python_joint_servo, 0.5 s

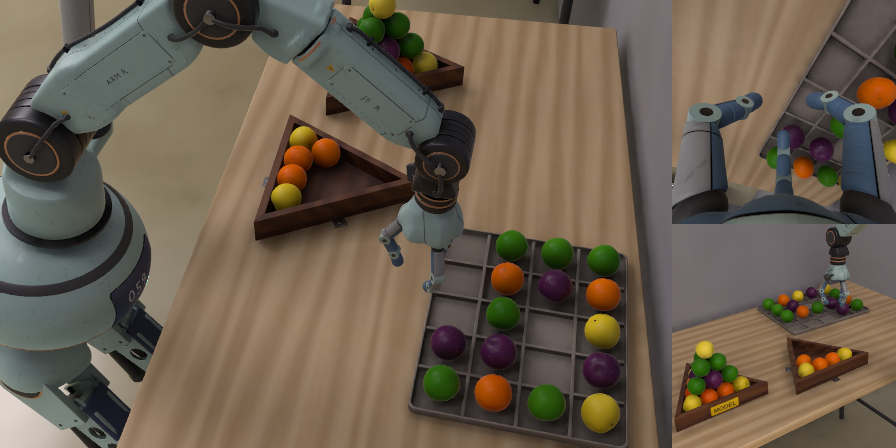R joints -3 34 88 5 53 3, 521 49 108, -7 7 -100, 100 -4 -7, 57, tips 0 -36 146, 32 19 146, -32 18 147. Torso joints 263. Base. Camera 614 -895 1113, -17 69 -70, 97 24 0
arm.servo_j([-0.056, 0.600, 1.537, 0.080, 0.924, 0.045])
arm.gripper.move(0.057)
arm.move_thumb(0.000, -0.036, 0.146)
arm.move_index(0.032, 0.019, 0.146)
arm.move_middle(-0.032, 0.018, 0.147)
torso.move(0.263)
base.move(0.000, 0.000, 0.000)

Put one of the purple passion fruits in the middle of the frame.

arm.servo_j([0.042, 0.719, 1.364, -0.003, 0.909, 0.012])
arm.move_middle(-0.031, 0.018, 0.147)
